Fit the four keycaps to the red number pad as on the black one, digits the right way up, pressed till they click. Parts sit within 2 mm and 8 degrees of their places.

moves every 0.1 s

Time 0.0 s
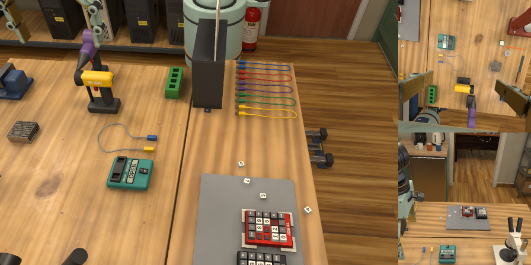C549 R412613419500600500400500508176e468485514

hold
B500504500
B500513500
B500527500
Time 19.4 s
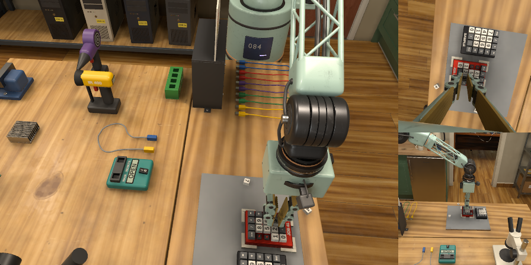C549 R546683338500600500400500508014e554545444

R500506501
R500504500
hold
hold
hold
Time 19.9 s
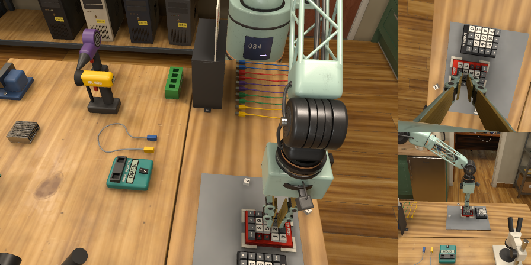C549 R546684338500600500400500508014e554546443

R500501500500500500505
hold
hold
hold
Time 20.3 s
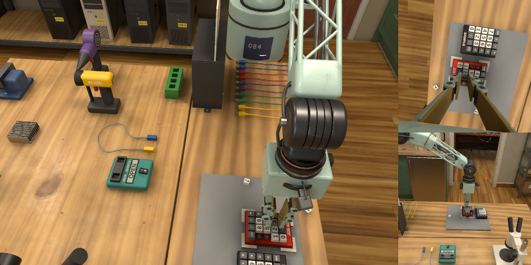C549 R546684338500600500400500508019e554546443

R500500500
R500498500
R500497500
hold
R500499500500500500481
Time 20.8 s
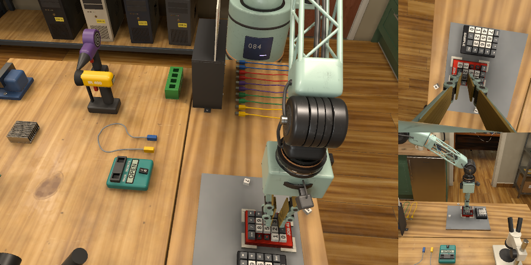C549 R546683338500600500400500508019e554546444

hold
hold
hold
hold
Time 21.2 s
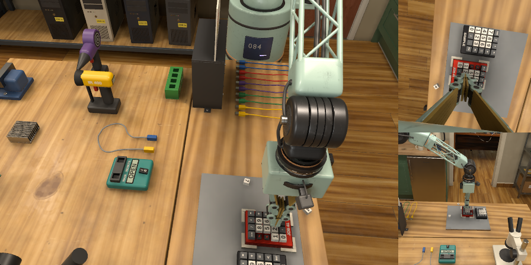C549 R546683338500600500400500508000e554546444

hold
R500501500
R500504500
R500507500
R500508500
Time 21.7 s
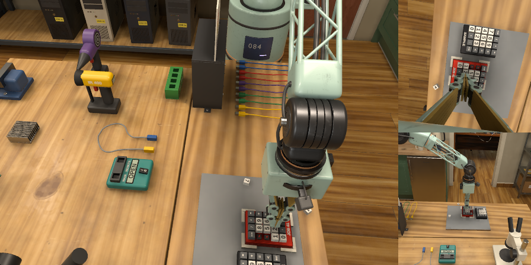C549 R546684338500600500400500508000e554546443

R500508500
R500510500
R500512500
R500513500
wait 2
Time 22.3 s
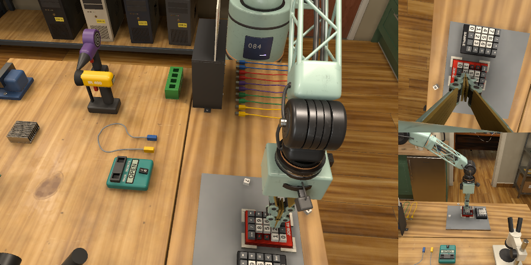C549 R546684338500600500400500508000e554547443

R500505500
R500498500
R500495500
R502492501500500500524
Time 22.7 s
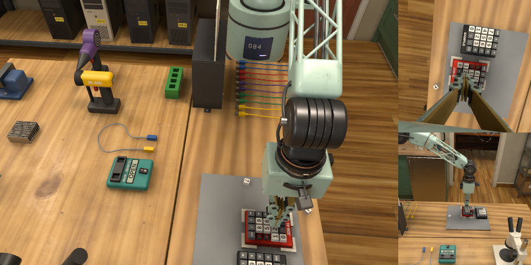C549 R546683338500600500400500508000e554546444

R508494503500495500500
R517496507500488500500
R528498512500480500500
R536498516500475500500
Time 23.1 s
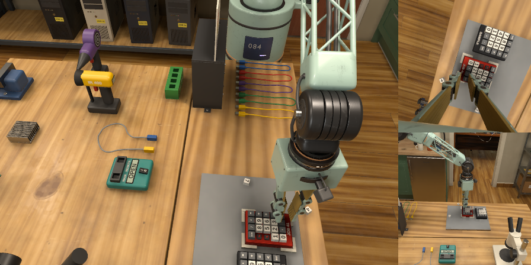C549 R555682342500600500401500487024e558542446

R540499517500473500500
R538501516501474500500
R533505514501477500500
R526512511501482500500
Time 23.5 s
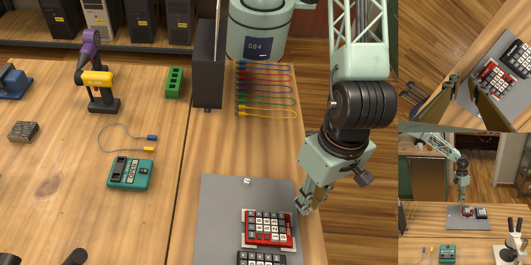C549 R569683349499600499412499453024e567536449

R517518508501488499500
R510521505501492499500
R505520502
R503516501
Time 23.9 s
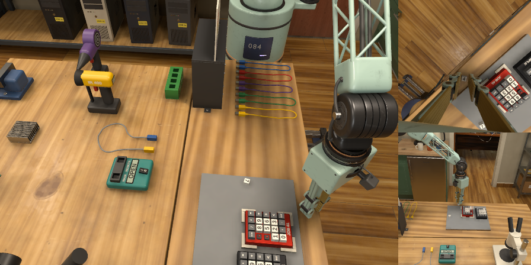C549 R574691350500600500417500444024e570539447

R500509500
R499505500
hold
hold
